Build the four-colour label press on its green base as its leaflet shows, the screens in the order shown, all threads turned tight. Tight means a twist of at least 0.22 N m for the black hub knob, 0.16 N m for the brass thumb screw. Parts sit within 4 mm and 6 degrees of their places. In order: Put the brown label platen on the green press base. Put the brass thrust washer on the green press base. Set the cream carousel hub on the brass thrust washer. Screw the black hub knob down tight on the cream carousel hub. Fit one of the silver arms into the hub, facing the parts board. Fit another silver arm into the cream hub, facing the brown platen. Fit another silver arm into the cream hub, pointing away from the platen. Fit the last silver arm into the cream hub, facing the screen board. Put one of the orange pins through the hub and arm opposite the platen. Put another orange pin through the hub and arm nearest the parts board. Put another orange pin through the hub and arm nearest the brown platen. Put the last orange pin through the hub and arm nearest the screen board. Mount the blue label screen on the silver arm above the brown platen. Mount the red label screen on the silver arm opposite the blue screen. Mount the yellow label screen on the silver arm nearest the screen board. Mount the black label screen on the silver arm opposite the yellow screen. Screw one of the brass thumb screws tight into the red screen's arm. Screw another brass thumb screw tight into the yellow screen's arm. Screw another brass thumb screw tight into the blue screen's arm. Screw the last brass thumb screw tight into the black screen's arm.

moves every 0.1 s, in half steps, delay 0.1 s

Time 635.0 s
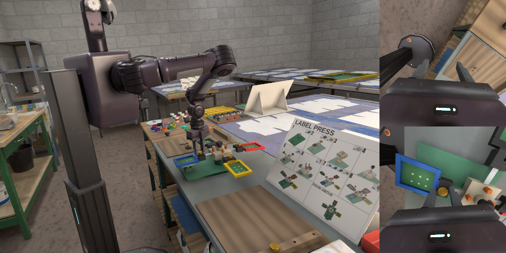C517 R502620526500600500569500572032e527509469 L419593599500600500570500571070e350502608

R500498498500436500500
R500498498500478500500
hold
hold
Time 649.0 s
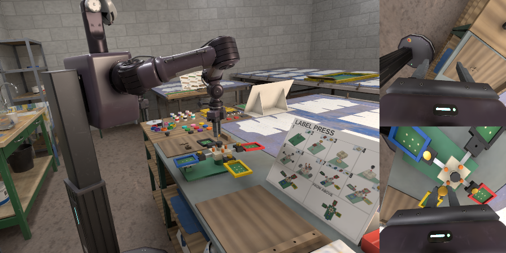C517 R525598527499600499551502586024e527502459 L419593599500600500570500571070e350502608

R481524614500476500500
R482534603500480498500
R483548584502484498500
R489548553502488500500
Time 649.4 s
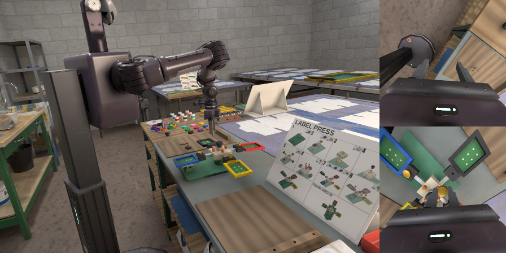C517 R521604552500600498535502594024e522505485 L419593599500600500570500571070e350502608

R497538522502494500500
R502522502
R501508496
hold
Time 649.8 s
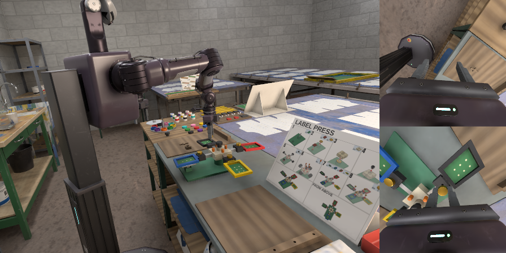C517 R520613560500600499530501595024e518511494 L419593599500600500570500571070e350502608

hold
hold
hold
hold
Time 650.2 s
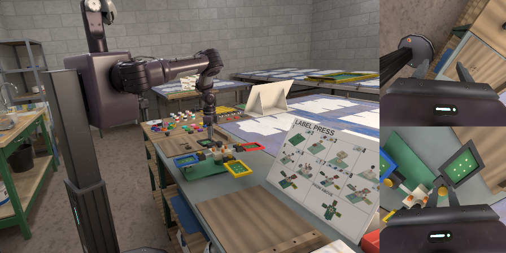C517 R520613560500600499530501595024e518511494 L419593599500600500570500571070e350502608

R501498494
R501498494
hold
R501498496
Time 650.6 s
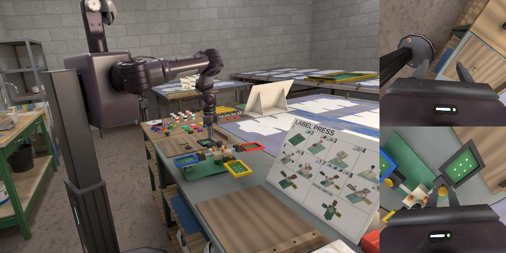C517 R520613560500600499530501595024e519511493 L419593599500600500570500571070e350502608

hold
R501500496
R501504496
R501508496502500498500
R500510498
R500512498
